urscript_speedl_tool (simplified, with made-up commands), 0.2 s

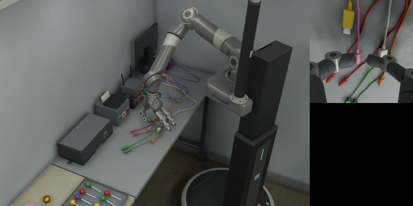R 0 1488 1817, 0 99 -13, 88 -6 -48, 17, tips 0 -21 158, 30 125 157, 0 19 160, -30 125 157. Base. Camera 1523, 1 60 80, 100 -1 0

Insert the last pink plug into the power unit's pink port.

speedl(in_tool([-0.004, -0.013, 0.078, -0.09, -0.06, -0.35]), a=5)
rq_move(231)
set_thumb([0.000, -0.010, -0.005])
set_index([0.000, 0.000, 0.000])
set_middle([0.000, 0.004, 0.000])
set_ring([0.000, 0.000, 0.005])
set_base([0.000, 0.000, 0.00])
